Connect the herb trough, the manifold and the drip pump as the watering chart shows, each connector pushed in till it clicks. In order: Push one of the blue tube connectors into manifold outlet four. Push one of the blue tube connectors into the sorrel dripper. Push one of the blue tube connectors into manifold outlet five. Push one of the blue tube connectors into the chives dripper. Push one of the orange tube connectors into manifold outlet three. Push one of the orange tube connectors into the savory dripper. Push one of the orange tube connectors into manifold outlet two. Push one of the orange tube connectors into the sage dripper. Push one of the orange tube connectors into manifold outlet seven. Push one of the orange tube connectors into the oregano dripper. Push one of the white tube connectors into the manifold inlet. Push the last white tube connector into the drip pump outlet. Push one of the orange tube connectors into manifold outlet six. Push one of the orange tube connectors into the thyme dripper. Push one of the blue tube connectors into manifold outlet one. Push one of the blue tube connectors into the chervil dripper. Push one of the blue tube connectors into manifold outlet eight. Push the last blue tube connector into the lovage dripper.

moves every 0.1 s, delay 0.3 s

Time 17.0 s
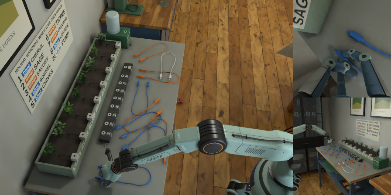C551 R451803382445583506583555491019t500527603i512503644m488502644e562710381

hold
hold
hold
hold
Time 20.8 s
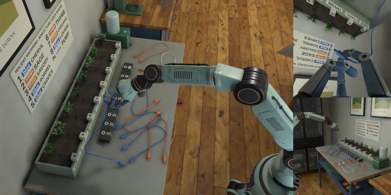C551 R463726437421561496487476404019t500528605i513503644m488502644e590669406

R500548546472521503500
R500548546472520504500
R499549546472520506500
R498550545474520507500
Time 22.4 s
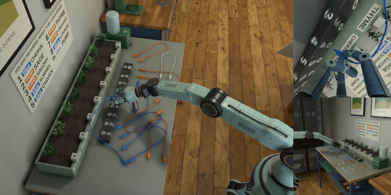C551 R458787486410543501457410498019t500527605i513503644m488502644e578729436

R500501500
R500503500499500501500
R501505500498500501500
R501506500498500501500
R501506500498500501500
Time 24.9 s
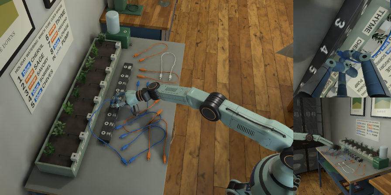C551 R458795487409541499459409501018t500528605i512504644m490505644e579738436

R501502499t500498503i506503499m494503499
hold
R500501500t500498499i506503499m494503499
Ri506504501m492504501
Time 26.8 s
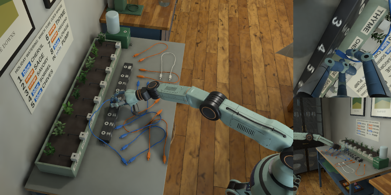C551 R458793486409542499458409501027t500526610i517509647m484509647e579736436

hold
hold
Rt500501496i493496500m507496500
Ri486492493m514492493
Ri486492493m514492493
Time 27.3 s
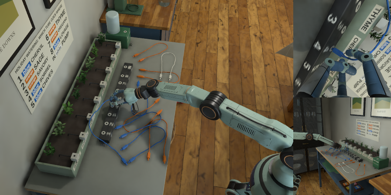C551 R457791486410543499457410501027t500526610i517509647m484509647e578735436

Ri486493492m513492492
Ri486494491m514494491
Ri486495491
R500501499t500500498i486497492
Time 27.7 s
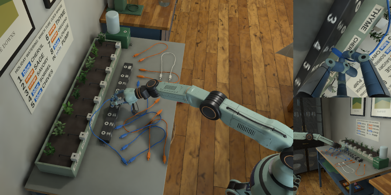C551 R457790486410543499457410501015t500527606i510504644m491504644e578735436

Rt500500497m514497492
hold
hold
R500503500
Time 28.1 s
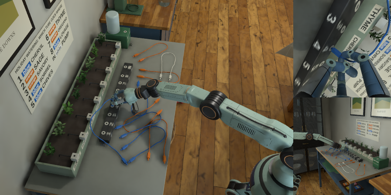C551 R457790486410543499457410501014t500527605i509502643m491502643e578734436

R500505500
R500508500
R500511500
R500513499
R500515499
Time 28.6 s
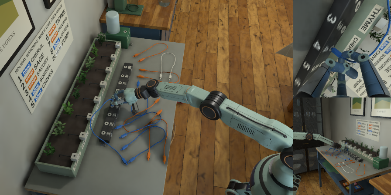C551 R457790486410543499457410501014t500527603i509503643m491503643e578735436

R500517499
R500518499t500499499
R500515499t500499500
R500512499
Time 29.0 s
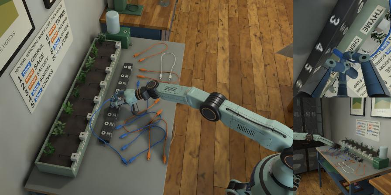C551 R457792486409542499458409501018t500527603i509508644m491508644e578738436

R499503499t500500501
R499495499
R499495499t500501501
hold
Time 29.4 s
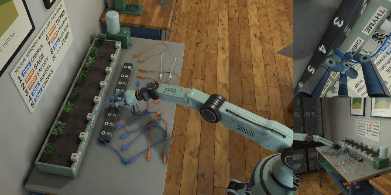C551 R458794487409542499458409500019t500526602i509510644m491511644e579740436

R501500499
hold
hold
Rt500498501i504503499m498502498
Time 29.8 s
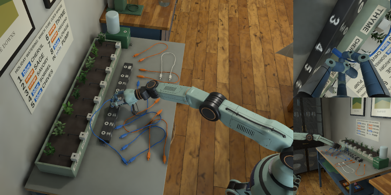C551 R457792486410543499457410501015t500527604i508504643m491504644e578737436

Ri506504499m494504499
Rt500499502i506504499m494504499
Ri507503499m493503499
Rt500500502i504503502m495503502
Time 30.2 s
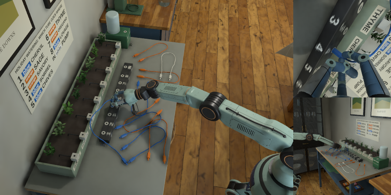C551 R457792486410543499457410501015t500527604i509504643m490504644e578736436

Rt500500502i501501503m499501503
Rt500500502i498500502m503500502
Rt500500502i498499502m503499502
Rt500500502i499500502m502500502
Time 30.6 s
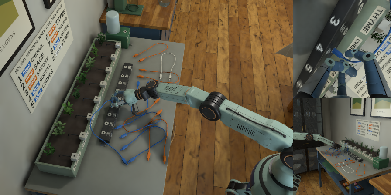C551 R457792486410543499457410501026t500526606i516508642m483508642e578736436

hold
hold
hold
R505496500
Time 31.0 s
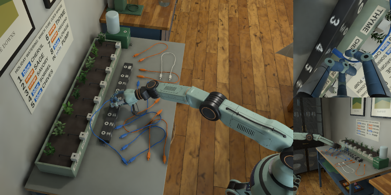C551 R457792486410543499457410501025t500526609i515509646m485509647e578736436

R511492500
R522486500
R534483498
R543481494
R549483491
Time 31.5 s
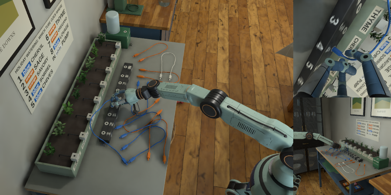C551 R460790486410543499457410501024t500526609i515509646m485509647e579730436

R551485489
R553485488
R553486489
R552486489
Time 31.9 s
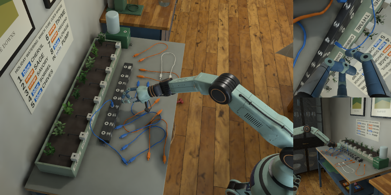C551 R477783484410543500457410501024t500526609i515509646m485509647e585705437

R552486488
R551487489
R538490492
R523494495
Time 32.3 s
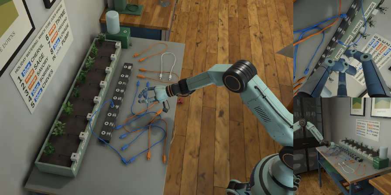C551 R500777479410543500457410501024t500526609i515509646m485509647e595686435

R511497497
hold
hold
hold
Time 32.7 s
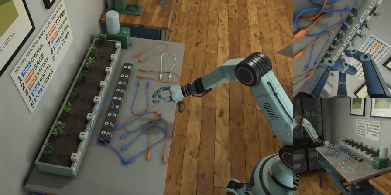C551 R517772475410543500457410501024t500526609i515509646m485509647e603676434

B503499504
B513498517
B527497534
B540495550
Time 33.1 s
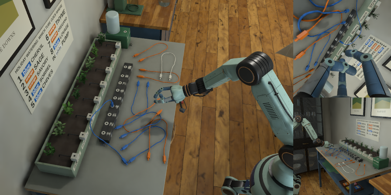C551 R518772475410543499457410501024t500526609i515509646m485509647e604675434

B548494560
B551494565
B549495562
B542496554
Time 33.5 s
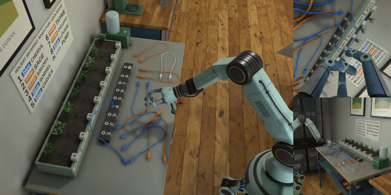C551 R502772468410543491457410497024t500526609i515509646m485509647e591675435

B532496542
B519497525
hold
hold
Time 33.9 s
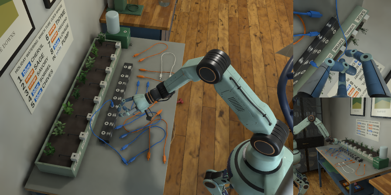C551 R469773452414544474458410489024t500526609i515509646m485509647e564675435

hold
hold
hold
hold
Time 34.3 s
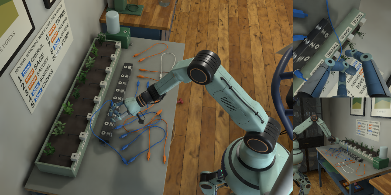C551 R463772447415543471459410487024t500526609i515509646m485509647e558675435

hold
R501493498499501497500
R501488495498503493500
R502492489496507486500
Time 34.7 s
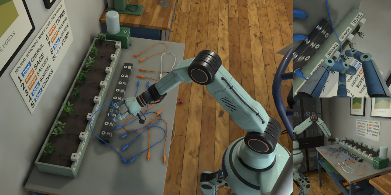C551 R463772447415543471459410487024t500526609i515509646m485509647e558675435

R502500484494510480500
R502503485494510479500
R502503488495509481500
R502504489495508484500
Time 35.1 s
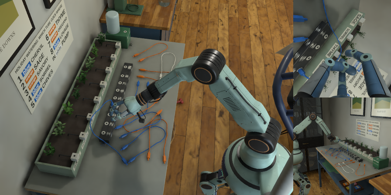C551 R464770445419552473448415493024t500526609i515509646m485509647e560670431

R501504489496507485500
R501503491496506486500
R501503492496506487500
R501504492497507488500
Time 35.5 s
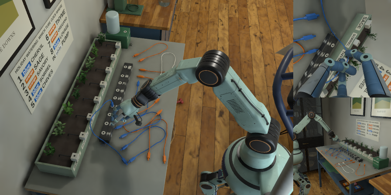C551 R465772439432571479427432508024t500526609i515509646m485509647e562666424

R501504491497507488500
R501505490496507486500
R501505490495507485500
R502506489495508483500
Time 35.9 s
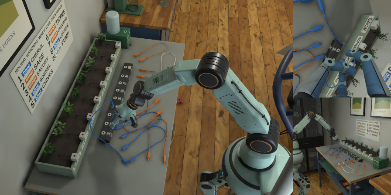C551 R466773435445581481417448519024t500526609i515509646m485509647e560666421

R502507488494509481500
R502508485493511477500
R502509483493514473500
R502511481492515470500
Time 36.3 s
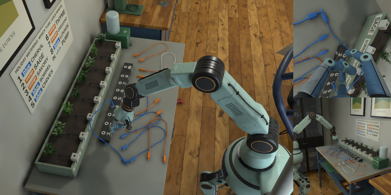C551 R467776431462590480410469531024t500526609i515509646m485509647e557669419

R502512480491515470500
R502514480491515470500
R503516480490515470500
R504524481491514472500
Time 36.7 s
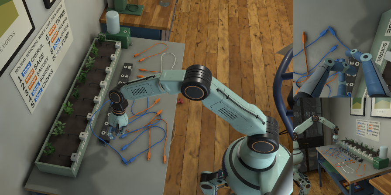C551 R469780423494596474414509550024t500526609i515509646m485509647e547681418

R504531482492512476500
R504529487495507486500
R503523494
R502512498
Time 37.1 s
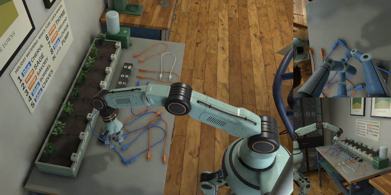C551 R471787415528587459440549563024t500526609i515509646m485509647e534707420

hold
hold
hold
R500501499
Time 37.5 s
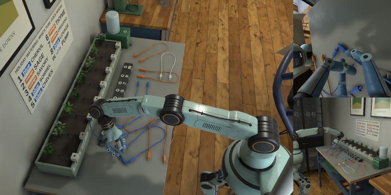C551 R473796411536581454450558564024t500526609i515509646m485509647e531722420

R501502498
R502502497
R502502496
R502503496500501499500
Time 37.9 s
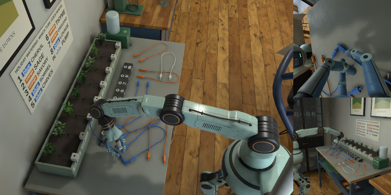C551 R473797411536581454450558564024t500526609i515509646m485509647e531721420

R502503496
R503503496
R503503496
R503503496
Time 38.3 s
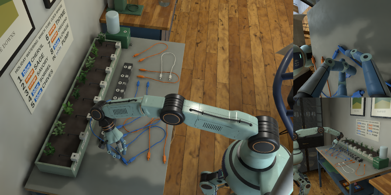C551 R474798409536581453451559564024t500526609i515509646m485509647e531720419

R502502496
R502502496
R503503496
R503503496
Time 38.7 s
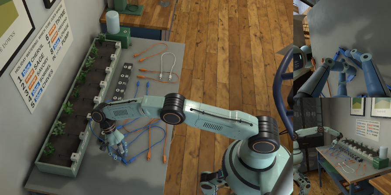C551 R475799407536581453451559564024t500526609i515509646m485509647e531718418

R503503496
R503503496
R501503497
R500503499
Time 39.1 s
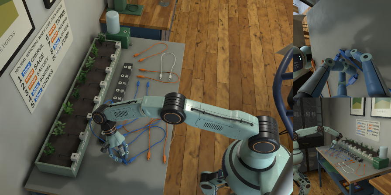C551 R476800406536581453451559564024t500526609i515509646m485509647e531716418

R500503500
R500504500
R500504500
R500504500
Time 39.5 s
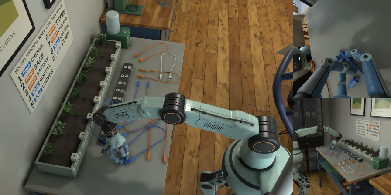C551 R476802405536581453451559564024t500526609i515509646m485509647e531716417

R500503500
R500503500
R500504500
R500500500
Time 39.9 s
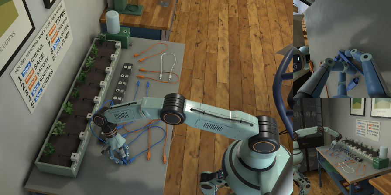C551 R476803405536581453451559564024t500526609i515509646m485509647e531717417

Ri500503501m500503500
Ri500504502m500504501
Ri500502501m500504500
Ri500502501
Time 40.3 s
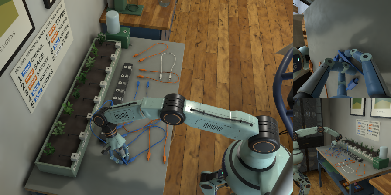C551 R476803405536581453451559564024t500526609i515508646m485508647e531717417

Rm501503500
Ri500502500m501501501
Rt500501497i490495498m507496501
Ri486492492m512493494
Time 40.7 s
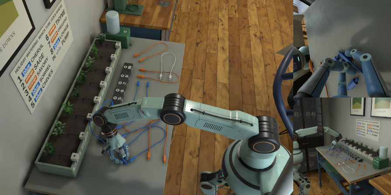C551 R476803405536581453451559564025t500526609i515509647m485510646e531717417

Rt500501497i487493493m511494494
Ri490497494m510498494
Ri493502498m507502497
hold
Ri494502498m506502498
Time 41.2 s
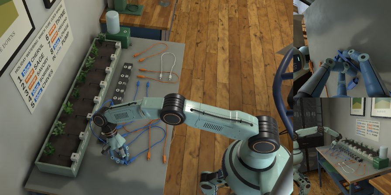C551 R476803405536581453451559564017t500527607i510503645m488504645e531717417

Rt500500497
hold
hold
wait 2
Ri487495494m511495496
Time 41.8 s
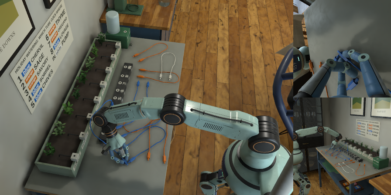C551 R476803405536581453451559564018t500527603i511504645m488505645e531717417

Rt500500501i486495491m514494491
Rt500500502m514494492
Rt500500502i486497492m513497492
Ri486499493m513500493
Rt500499498m513500494
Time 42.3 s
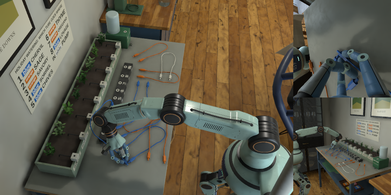C551 R476804405536581453451559564017t500527603i510501644m489502644e531717417

hold
hold
hold
R500488500
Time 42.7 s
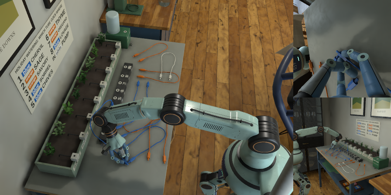C551 R476804405536581453451559564016t500527604i510501644m489502644e531717417

R499474501501500502500
R490463504508499509500t500501501
R480458507515497518500
R474463509520496524500t500501502
R471470511524495526500t500500501
